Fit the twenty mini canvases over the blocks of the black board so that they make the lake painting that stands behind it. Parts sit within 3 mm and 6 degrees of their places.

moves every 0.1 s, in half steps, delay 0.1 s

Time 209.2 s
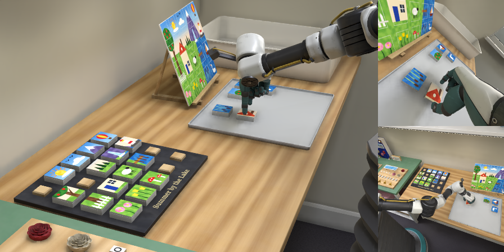C525 R545660638500600500531500595035t515512624i516581626m507544574r490540566l478539559e595583561

R501512496
R501522494
R499522494t500505500i500495500
R501516494500500500500
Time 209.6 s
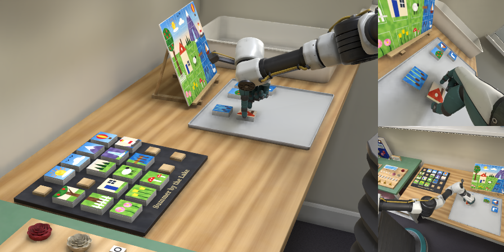C525 R545664638500600500532500595035t515512624i516581626m507544574r490540566l478539559e593587559

R501506494t500505500
Rt500505499i500495499
Rt501514498i501486498m500500497r500500498l501501498
Rt501522496i502478495r500500497l501501497
Rt501520496i502479496m500500497
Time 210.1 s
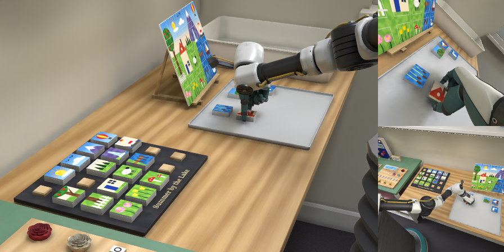C525 R545666638500600500532500595029t515516624i515577625m507544574r490540565l478539559e591590556

Ri502480496m500500497r500500497l501501498
R501488496t501516497i502485497m500500497r500500497l501501498
R501480496t500513498i501486498m500500497l500500498
R503468497t501512498i501488498m500500497r500500497l500500498
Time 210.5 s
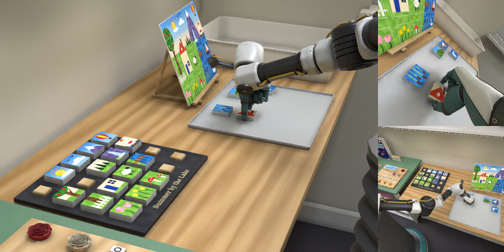C525 R544665638500600500532500595028t515517624i516577625m507544569r490540561l479540555e591590557

R503460497t501511499i501489499m500500497l500500498
R493454488500496500500t501510499m500500497r500501497l500501498
R475450475500490500500i501490499m500500497l500501498
R449458457500480500500t500509499
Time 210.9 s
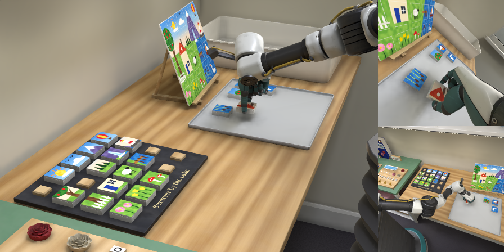C525 R543658637500600500530500595029t515517624i516577626m507544565r490541558l479541553e595582561

R424474438498472500500i500491499m500501498r499501499l500501499
R404488421498464500500t500508499i500492499
R392494412500458500500m500501500r500501499
R384494404500456500500r500501500
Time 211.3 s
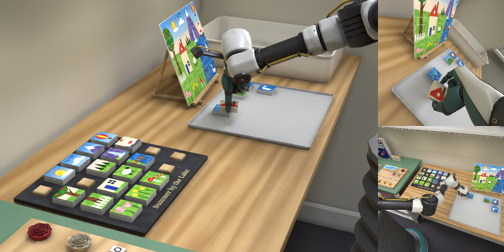C525 R527654624500600500509500600030t515516624i515577626m507545563r490542557l478542551e595578563

R386496400500456500500t501507499i501493499m500500501
R387496398500454500500m500499501l500499501
R391498399500454500500t500507499m500499502r500500501
R389496397500456502500t500509499i501492499
